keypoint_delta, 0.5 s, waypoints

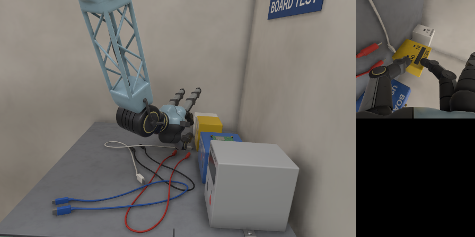R 58 294 861, 51 34 79, 0 -92 40, 22, tips 0 -24 176, 30 124 157, 0 22 178, -30 125 157. Camera 378, 2 29 96, 100 -7 0

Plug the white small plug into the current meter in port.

R472489545566509413551527450t500500500i500500500m500500500r500500500
